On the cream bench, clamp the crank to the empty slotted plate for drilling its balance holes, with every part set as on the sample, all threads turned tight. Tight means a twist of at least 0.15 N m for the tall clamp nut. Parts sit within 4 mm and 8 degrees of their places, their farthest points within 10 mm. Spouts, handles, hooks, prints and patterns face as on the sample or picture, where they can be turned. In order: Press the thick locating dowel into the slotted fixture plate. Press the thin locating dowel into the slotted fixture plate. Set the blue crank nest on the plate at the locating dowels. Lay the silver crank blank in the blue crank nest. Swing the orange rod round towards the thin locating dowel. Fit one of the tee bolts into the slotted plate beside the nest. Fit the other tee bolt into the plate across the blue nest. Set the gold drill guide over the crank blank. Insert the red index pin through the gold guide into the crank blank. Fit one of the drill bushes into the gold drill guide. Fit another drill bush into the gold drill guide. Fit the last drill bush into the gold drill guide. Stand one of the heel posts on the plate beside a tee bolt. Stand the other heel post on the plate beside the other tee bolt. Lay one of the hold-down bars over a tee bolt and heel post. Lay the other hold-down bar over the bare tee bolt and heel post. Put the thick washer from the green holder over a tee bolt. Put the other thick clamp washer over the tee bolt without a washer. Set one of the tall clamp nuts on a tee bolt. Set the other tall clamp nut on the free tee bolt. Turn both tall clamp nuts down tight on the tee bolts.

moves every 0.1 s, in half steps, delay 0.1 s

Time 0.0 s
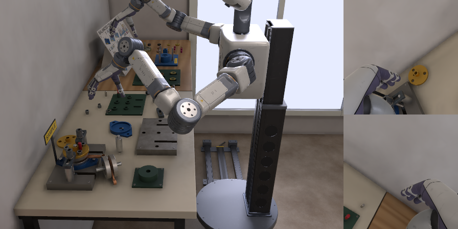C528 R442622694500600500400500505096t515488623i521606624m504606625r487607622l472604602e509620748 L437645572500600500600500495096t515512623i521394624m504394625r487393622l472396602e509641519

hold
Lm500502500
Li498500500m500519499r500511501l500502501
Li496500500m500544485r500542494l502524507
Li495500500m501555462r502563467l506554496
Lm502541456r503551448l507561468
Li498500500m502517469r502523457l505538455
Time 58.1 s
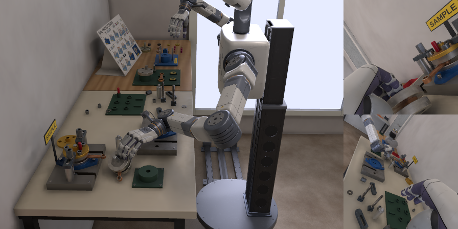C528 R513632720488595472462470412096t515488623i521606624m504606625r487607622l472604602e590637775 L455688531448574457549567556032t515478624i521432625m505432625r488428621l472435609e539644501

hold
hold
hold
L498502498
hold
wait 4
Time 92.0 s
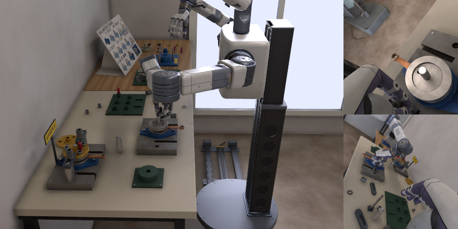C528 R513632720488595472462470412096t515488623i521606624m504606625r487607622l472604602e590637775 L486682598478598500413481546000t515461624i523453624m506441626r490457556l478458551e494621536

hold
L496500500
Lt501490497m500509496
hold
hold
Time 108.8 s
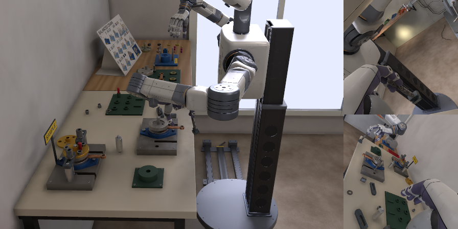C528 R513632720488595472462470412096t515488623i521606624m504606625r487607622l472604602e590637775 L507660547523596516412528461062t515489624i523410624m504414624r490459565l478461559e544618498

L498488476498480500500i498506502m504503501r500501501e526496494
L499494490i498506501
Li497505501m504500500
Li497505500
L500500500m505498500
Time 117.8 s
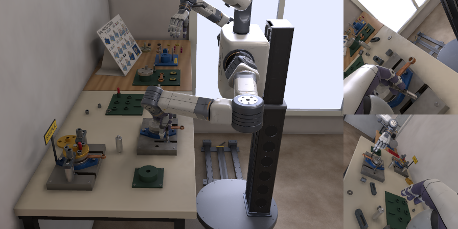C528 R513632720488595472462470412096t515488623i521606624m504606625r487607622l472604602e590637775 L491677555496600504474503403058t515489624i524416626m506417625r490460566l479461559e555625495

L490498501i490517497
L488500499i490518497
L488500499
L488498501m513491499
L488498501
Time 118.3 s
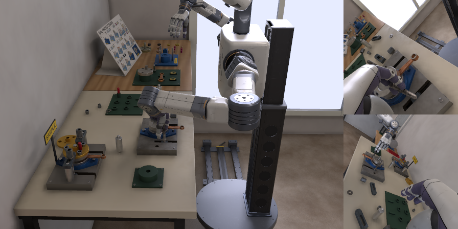C528 R513632720488595472462470412096t515488623i521606624m504606625r487607622l472604602e590637775 L488677555496600504474503403058t515489624i524416626m506417625r490460566l479461559e552624496

L488498499
L488500499i490519496
L488500499
L488498501m514491499
L488498501
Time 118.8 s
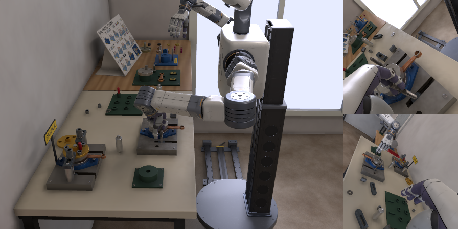C528 R513632720488595472462470412096t515488623i521606624m504606625r487607622l472604602e590637775 L485677555496600504474503403058t515489624i524416625m506417625r490460566l479461559e549623496

L488500499
L488500499i490520496
L488498499
L488498501
L490498499m514490499
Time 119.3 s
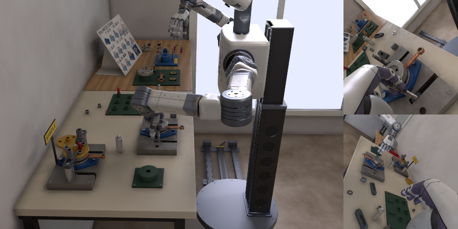C528 R513632720488595472462470412096t515488623i521606624m504606625r487607622l472604602e590637775 L482677555496600504474503403058t515489624i524416625m506417625r490460566l479461559e547621497

L494498500
Li490521496
hold
hold
Li495503500m511491500
Li499500500m508493500
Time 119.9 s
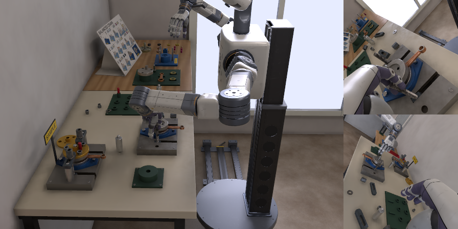C528 R513632720488595472462470412096t515488623i521606624m504606625r487607622l472604602e590637775 L482677556496600504474503403058t515489624i525416625m506416625r490460566l479461559e546621497

Li498502501m508494500
Li497502501
Li497502501
Li497502501
Li497502501m503498500
Li497502501
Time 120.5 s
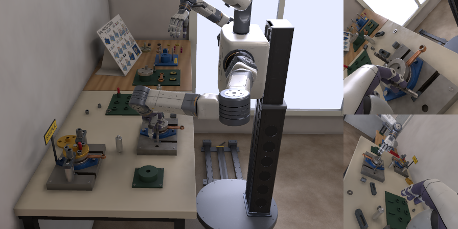C528 R513632720488595472462470412096t515488623i521606624m504606625r487607622l472604602e590637775 L481677555496600504474503403060t515489624i529413626m509414626r490460566l479461559e546621497

Li497500501
L500500500i498498500m503497500
Li498495500
Li498493499m502499500
Li498493499m502499500
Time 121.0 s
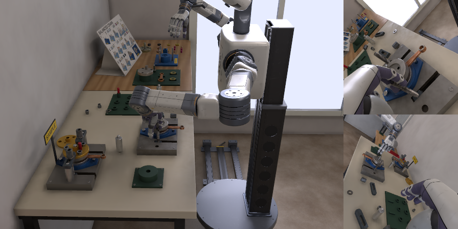C528 R513632720488595472462470412096t515488623i521606624m504606625r487607622l472604602e590637775 L481677555496600504474503403063t515489624i530409627m509413626r490460566l479461559e546621497

Li498495499
Li497500500
Li497502501
Li497502501
L498500500i497502501
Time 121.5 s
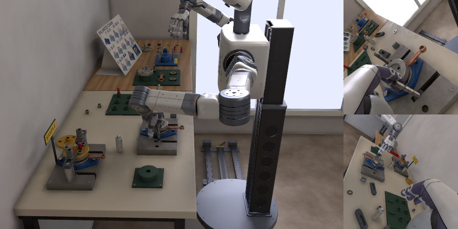C528 R513632720488595472462470412096t515488623i521606624m504606625r487607622l472604602e590637775 L481677556496600504474503403066t515489624i526403626m511413626r490460566l479461559e546621497

L494500500i497502501
L492502499m501499500
L492502503i498502501
L494502506i499501500
L495502508i500498500m501499500
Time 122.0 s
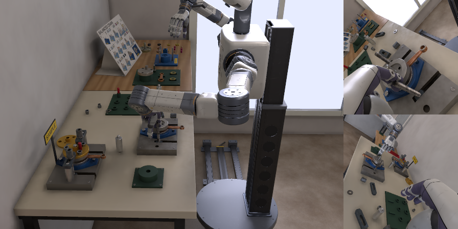C528 R513632720488595472462470412096t515488623i521606624m504606625r487607622l472604602e590637775 L480677556496600504474503404068t515489624i525400626m511412626r490460566l479461559e545621498

L499502510500500500500i500495499
L501500512i498497499
L501498510i497497499
Li497497499
Li498497499
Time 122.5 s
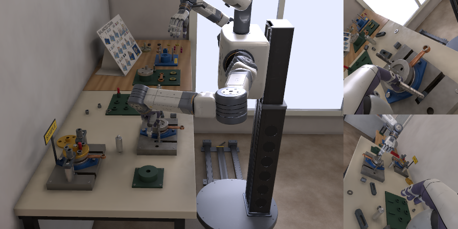C528 R513632720488595472462470412096t515488623i521606624m504606625r487607622l472604602e590637775 L480677559496600504474503403070t515489624i523398626m511410626r490460566l479461559e544620498

Li498497499
hold
hold
L510500499500498506500t500517500i501501500m496491499
L522502497499498512500
L536500494497496520500i501503500
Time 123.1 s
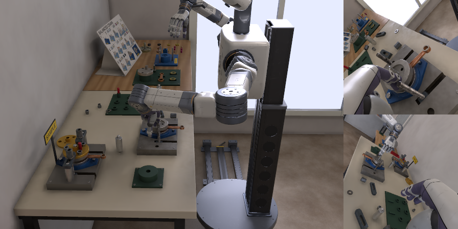C528 R513632720488595472462470412096t515488623i521606624m504606625r487607622l472604602e590637775 L481677559493600504475502403081t515498625i523398625m509405626r490460566l479461559e547622497

L545500493496496524500m498498500
L540500495499496522500
L530500496499498516500
L514500497
L504500498
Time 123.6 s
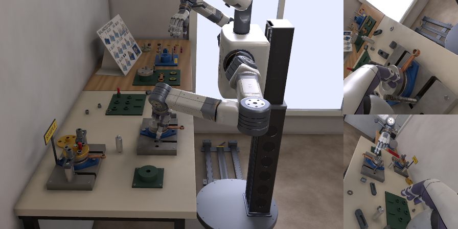C528 R513632720488595472462470412096t515488623i521606624m504606625r487607622l472604602e590637775 L490677557476597501478496403090t515506624i524400625m506401625r490460566l479461559e563629495

L500500500500500500500
hold
hold
L500506494
L499514488
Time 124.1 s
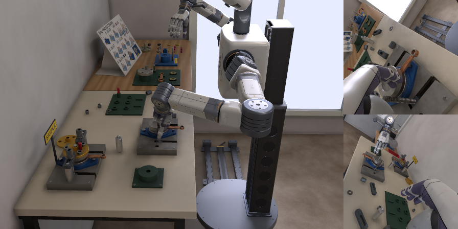C528 R513632720488595472462470412096t515488623i521606624m504606625r487607622l472604602e590637775 L490677557476597501478496403090t515506624i524400625m506401625r490460566l479461559e563630495

L499524480
L500530476
L499534478
L499534484
L499532492
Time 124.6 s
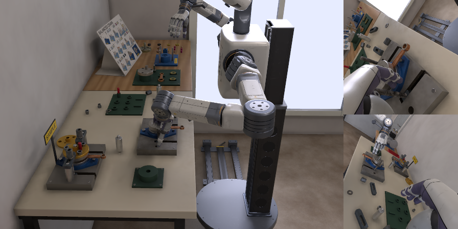C528 R513632720488595472462470412096t515488623i521606624m504606625r487607622l472604602e590637775 L490685552476597501478496403090t515506624i524400625m506401625r490460566l479461559e565630495

L496528498
L494520500
L490510499
L488502501
L488500501
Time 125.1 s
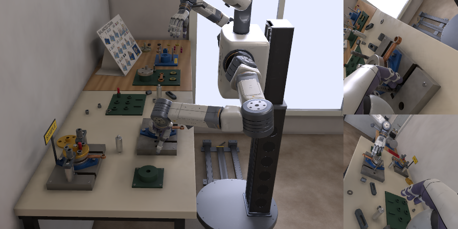C528 R513632720488595472462470412096t515488623i521606624m504606625r487607622l472604602e590637775 L488689551476597501478496403090t515506624i524400625m506401625r490460566l479461559e563629495

L490500501
L492500501
L494500500
Lm500499500
hold
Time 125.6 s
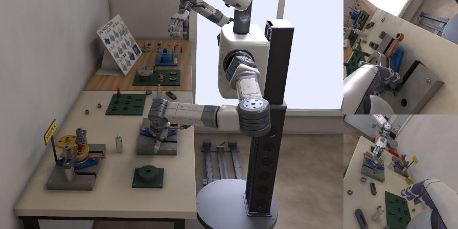C528 R513632720488595472462470412096t515488623i521606624m504606625r487607622l472604602e590637775 L486689551476597501477496403090t515506624i524400625m507401625r490460566l479461559e561629495

Lm499500500
Lm499500500
hold
L500498500t500494500i500506500m499506500
L502492500t500487500i500512500m499512500
L504482500i500512500m499512500
L508468501t500489500i500511500m500512500
L512454501t500495500i500503500m500503500
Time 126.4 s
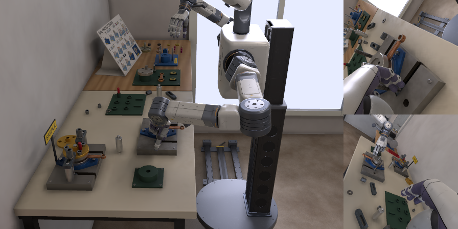C528 R513632720488595472462470412096t515488623i521606624m504606625r487607622l472604602e590637775 L487685551476597501478496403064t515493624i524414625m506414625r490460566l479461559e563629495

L514444501t501479498i499510499m500510498r500500498l500500498
L512440501500498500500t500497500i500503500m500504500r499500500l500500501
L502442502500490498500t501486498i500509499m500509499r500500499l500500499
L486446505500480498500t500507500i500498500m500499501r500500501l500500501
L459458511500464496500i500498500
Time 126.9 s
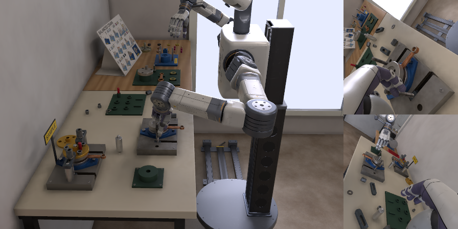C528 R513632720488595472462470412096t515488623i521606624m504606625r487607622l472604602e590637775 L488671552476597500484496401041t516479623i523423625m506423624r490460565l479461559e565630495

L437470518502448496500t499508501
L422486521504438496500
L416496520504434496500
L418500521504436496500
L418500521504436496500e445468512
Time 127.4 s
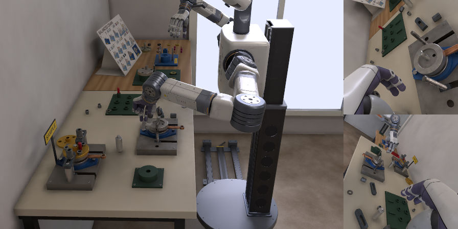C528 R513632720488595472462470412096t515488623i521606624m504606625r487607622l472604602e590637775 L470667556483598492536498407053t515487624i523419625m506420625r490460566l479461559e553624496

L416500520504436496500e439462514
L417500518502434498500e435458520
L416502520502434498500
L419500519502436498500
L419500519504436498500
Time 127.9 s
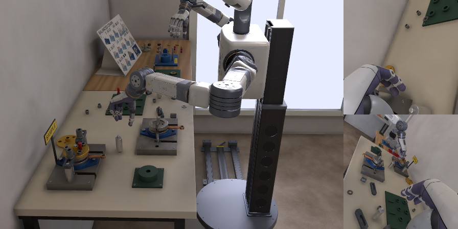C528 R513632720488595472462470412096t515488623i521606624m504606625r487607622l472604602e590637775 L447667562494599488584498446053t515487624i523419625m506420625r490460566l479461559e535614501

L417502518504434498500
L415502518504432500500
L414500520504432502500
L419500519504434502500e419470567
L421502517504436504500e423476571
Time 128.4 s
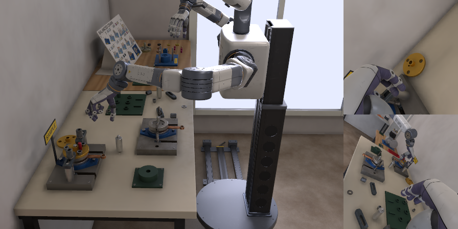C528 R513632720488595472462470412096t515488623i521606624m504606625r487607622l472604602e590637775 L428667567501600491600499496053t515487624i523419625m506420625r490460566l479461559e514606516

L421500517504436504500e425484577
L419502519506434504500e424492587
L417500518506434504500e425498595
L419502519504434502500e429506605
L421502519504436502500
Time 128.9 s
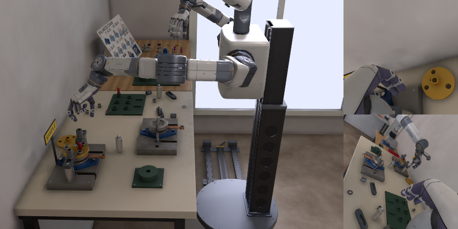C528 R513632720488595472462470412096t515488623i521606624m504606625r487607622l472604602e590637775 L407667572502600496586500552053t515487624i523419625m506420625r490460566l479461559e495604539

L427512517504440502500
L437536514504448504500
L449564513502458504500
L463584508500470502500
L476588504500480502500
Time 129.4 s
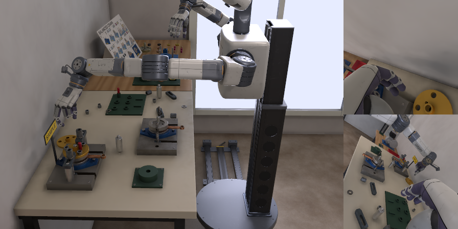C528 R513632720488595472462470412096t515488623i521606624m504606625r487607622l472604602e590637775 L392678576501600500557500582053t515487624i523419625m506420625r490460566l479461559e483618566

L486566499500490502500
L494540500500496502500
L498516500
hold
hold
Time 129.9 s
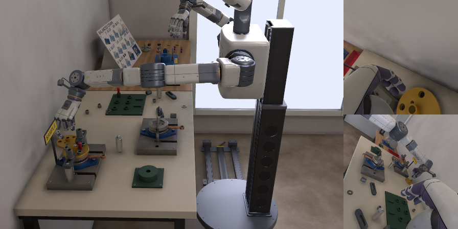C528 R513632720488595472462470412096t515488623i521606624m504606625r487607622l472604602e590637775 L390688576500600500553500585053t515487624i523419625m506420625r490460566l479461559e482626571

L500510500t500494500i500505500m500505500
L500520500
L500532502t500494500i500505500m500505500
L500536502t500496500i500504500m500505500
L500530500t500496500i500504500m500505500
L500516500t500496500i500504500m500505500
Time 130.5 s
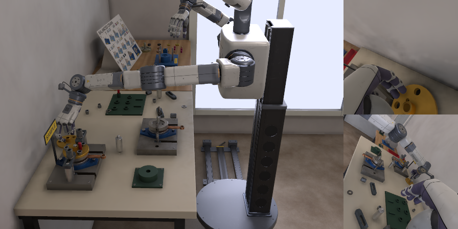C528 R513632720488595472462470412096t515488623i521606624m504606625r487607622l472604602e590637775 L390695576500600500553500585039t515480624i523426625m506427625r490460566l479461559e482630573

L500506500t500496500i500504500m500505500
Lt500496500i500504500m500505500
Lt500495500i500504500m500505500
Lt500501500i500504500m500505500
Lt500501500i500504500m500505500
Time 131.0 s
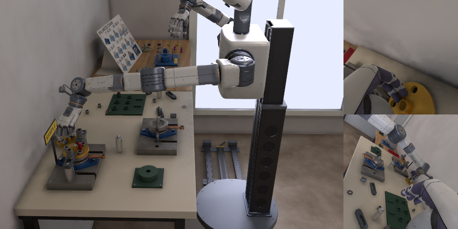C528 R513632720488595472462470412096t515488623i521606624m504606625r487607622l472604602e590637775 L390696576500600500553500585026t515475625i523433625m506435625r490460566l479461559e482631573

Li500504500m500505500
Li500504500m500505500
Li500504500m500505500
Li500504500m501500500
Li500504500m500499499
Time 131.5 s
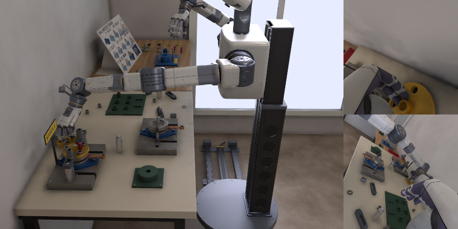C528 R513632720488595472462470412096t515488623i521606624m504606625r487607622l472604602e590637775 L390696576500600500553500585022t515477625i524439625m506441626r490460566l479461559e482631573

Li500505500
Lt501494499i500501499m500503499
Lt501488498i499502499m500505499r500500498l500500498
Lm500505499r500500497l501500497
Lt500491498i499503499m500504499
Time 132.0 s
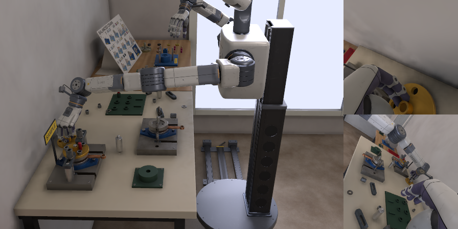C528 R513632720488595472462470412096t515488623i521606624m504606625r487607622l472604602e590637775 L390696576500600500553500585016t515472624i523441625m506442625r490460565l478461558e482631573

L500498500i500504499m499505498r500500497l501499497
L500494500t501491498i500505499m499506498r500500497
L502480500500504500500l500500498e499476488
L506462500500510500500m500506498r500500497l500500498
L516446499500522500500t500490497i499505498l500500498
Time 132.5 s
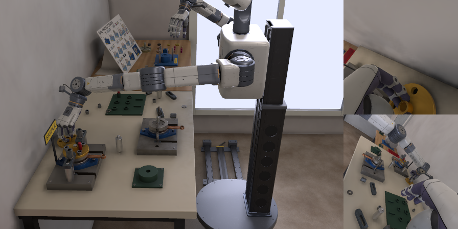C528 R513632720488595472462470412096t515488623i521606624m504606625r487607622l472604602e590637775 L390694576500600500554500584015t516472624i524442625m506443625r490460561l479460555e482626570

L532442500500540500500t500488497m500507497r500499497l500499498
L544450501500554500500t500486497i499506498l500499498
L552466501500562500500t500486496m500508497r500499498e541448393
L554480504500566498500l500499499e549460401
L556488506502568498500r499499499l500499499e548476409
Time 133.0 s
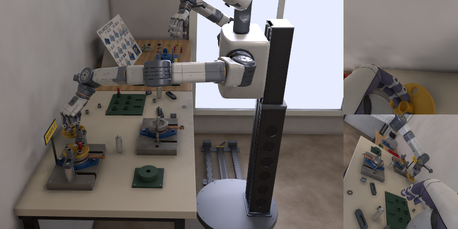C528 R513632720488595472462470412096t515488623i521606624m504606625r487607622l472604602e590637775 L400682576500600499584501555014t516471624i524442625m506443625r490459557l478459552e490612544

L554488506502566498500e550486417
L552488503500564500500
L550488503500564500500m499508496r500498499
L552490503500566498500
L552488503502566498500
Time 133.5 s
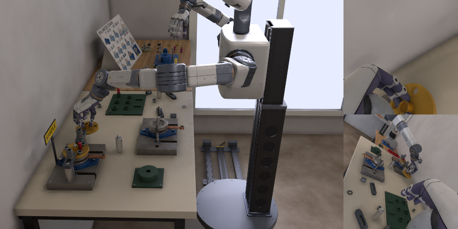C528 R513632720488595472462470412096t515488623i521606624m504606625r487607622l472604602e590637775 L413680577500600499600500499014t516471624i524442625m506443626r490457556l478458551e503611526

L552488501502566498500e543506453
L552488501500566500500e539506460
L550488503500566500500
L550490503500564498500
L552492503500566498500
